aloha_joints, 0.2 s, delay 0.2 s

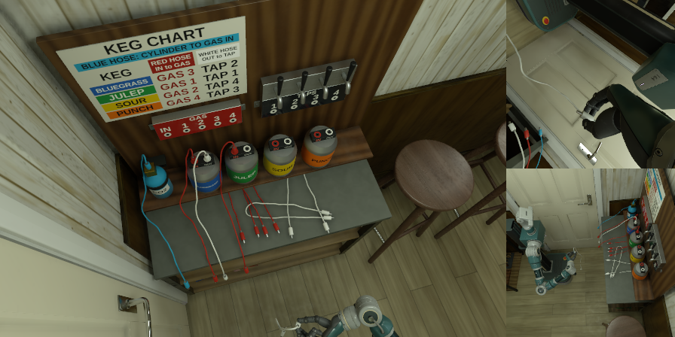R joints 6 52 -5 122 -61 80 20, 379 -97 829, 47 85 -23, -86 39 -32, 10, tips 16 34 124, 24 58 125, 7 59 125, -10 43 56, -22 42 51. Torso joints 528. Base. Camera 400 55 2057, 41 -9 -91, -22 -98 0
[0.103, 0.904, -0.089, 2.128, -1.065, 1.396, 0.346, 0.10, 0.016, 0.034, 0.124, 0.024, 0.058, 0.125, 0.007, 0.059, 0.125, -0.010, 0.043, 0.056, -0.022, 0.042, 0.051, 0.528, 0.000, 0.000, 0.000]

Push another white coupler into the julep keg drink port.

[0.093, 0.899, -0.093, 2.123, -1.073, 1.394, 0.333, 0.00, 0.019, 0.058, 0.114, 0.021, 0.047, 0.120, 0.006, 0.045, 0.118, -0.010, 0.043, 0.056, -0.022, 0.042, 0.051, 0.571, 0.000, 0.000, 0.000]
